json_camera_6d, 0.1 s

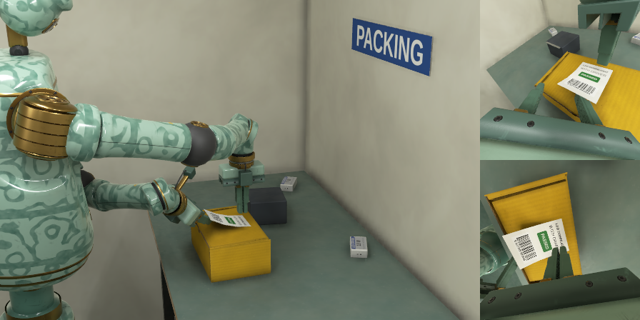R 6 126 1642, 2 95 31, 96 -10 26, 3. L -107 137 1647, 41 25 88, 67 57 -48, 60. Base. Camera 782, -2 -95 -32
{"right": {"position": [0.006, 0.126, 1.642], "rotation": [-0.282, -0.296, 0.912, 0.959, -0.103, 0.264], "gripper": 0.003}, "left": {"position": [-0.107, 0.137, 1.647], "rotation": [0.618, -0.783, -0.069, 0.669, 0.570, -0.477], "gripper": 0.060}, "base": [0.000, 0.000, 0.000]}

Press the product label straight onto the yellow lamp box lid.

{"right": {"position": [0.002, 0.131, 1.660], "rotation": [-0.282, -0.299, 0.912, 0.959, -0.107, 0.262], "gripper": 0.006}, "left": {"position": [-0.107, 0.137, 1.647], "rotation": [0.613, -0.787, -0.071, 0.672, 0.567, -0.477], "gripper": 0.060}, "base": [0.000, 0.000, 0.000]}
